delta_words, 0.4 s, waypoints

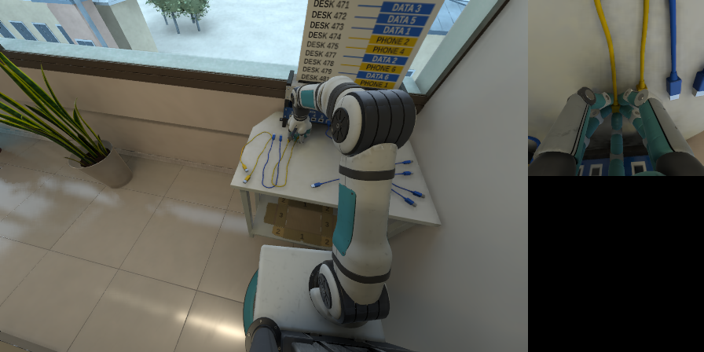R 170 598 667, 11 97 20, -15 -19 97, 17, tips 0 -17 145, 16 -4 146, 8 9 146, -11 17 144, -12 -5 147. Base. Camera 616, 0 81 59, 100 0 0

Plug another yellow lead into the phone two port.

R up 11 near 1 tipaway 0 close 15t500511494i482505489m488486488r508487493l521508487 B500500500
